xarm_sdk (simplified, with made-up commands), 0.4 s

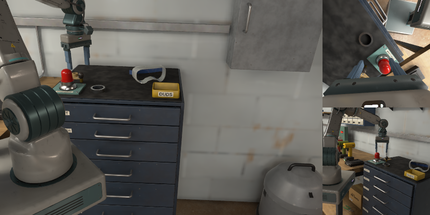R 351 368 113, 0 1 -100, -97 -23 0, 75. Base. Camera -101 -628 425, 61 67 -43, 75 -66 3
arm.set_servo_cartesian([350.6, 368.4, 112.8, 180.0, 0.3, -76.8])
arm.set_gripper_position(580)
base.move(0.0, 0.0, 0.0)

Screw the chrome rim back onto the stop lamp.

arm.set_servo_cartesian([398.0, 319.9, 85.7, 180.1, 0.2, -76.8])
arm.set_gripper_position(611)
